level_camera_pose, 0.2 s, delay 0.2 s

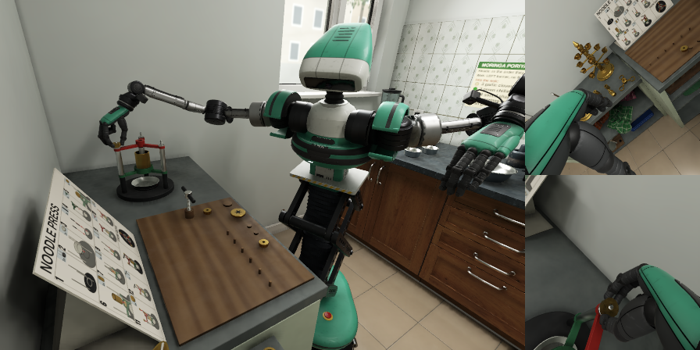R -539 308 965, 0 100 0, -70 0 -71, 20, tips 16 30 124, 24 65 125, 6 66 124, -10 40 61, -21 40 54. L 448 218 519, 0 100 0, 90 1 43, 96, tips 15 12 123, 21 -106 124, 4 -106 125, -13 -107 122, -28 -104 102. Base. Camera 539, 2 39 92, 100 -5 0
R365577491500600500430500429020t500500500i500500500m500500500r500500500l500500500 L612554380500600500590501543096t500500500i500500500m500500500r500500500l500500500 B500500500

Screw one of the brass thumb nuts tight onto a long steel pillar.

R365577491500600500400500495006t501521492i498489496m500490496r500501496l500500497
